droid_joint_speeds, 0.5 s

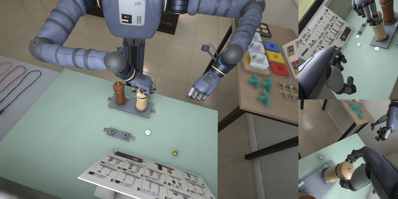R joints 71 22 -76 101 87 -65 -24, 439 61 163, 2 0 -100, -12 99 0, 48, tips 15 14 124, 24 78 125, 6 78 125, -10 43 56, -22 42 51. L joints 116 78 -124 114 105 -45 -22, 471 298 192, 0 0 -100, -64 76 0, 25, tips 16 -19 107, 16 -75 107, 6 -43 74, -10 -41 66, -21 -39 60. Torso joints 770. Base. Camera 847 41 711, -55 8 -83, 1 100 9

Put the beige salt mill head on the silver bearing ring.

[0.00, 0.00, 0.00, 0.01, 0.00, 0.00, 0.01, 0.65, 0.000, 0.000, 0.000, 0.000, 0.000, 0.000, 0.000, 0.000, 0.000, 0.000, 0.000, 0.000, 0.000, 0.000, 0.000, 0.00, 0.00, 0.00, 0.00, 0.00, 0.00, 0.00, 0.74, 0.000, 0.000, 0.000, 0.000, 0.000, 0.000, 0.000, 0.000, 0.000, 0.000, 0.000, 0.000, 0.000, 0.000, 0.000, 0.000, 0.000, 0.000, 0.000]
